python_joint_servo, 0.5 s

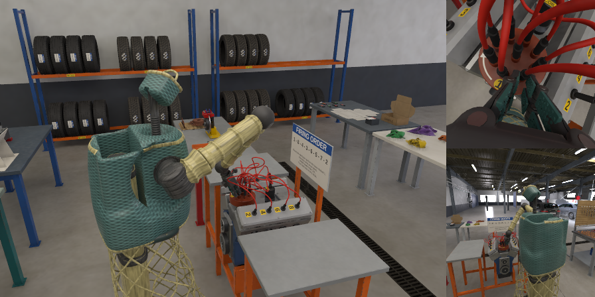R joints 116 -6 47 120 63 53 -50, 563 163 108, 45 4 -89, 10 -100 1, 15. Torso joints 833. Base. Camera -278 -1453 1128, 39 84 -37, 91 -42 -1
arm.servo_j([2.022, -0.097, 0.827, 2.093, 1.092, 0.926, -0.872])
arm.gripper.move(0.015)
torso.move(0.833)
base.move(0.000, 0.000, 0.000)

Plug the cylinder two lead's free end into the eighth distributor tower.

arm.servo_j([2.027, -0.100, 0.829, 2.097, 1.086, 0.935, -0.864])
arm.gripper.move(0.028)
torso.move(0.834)
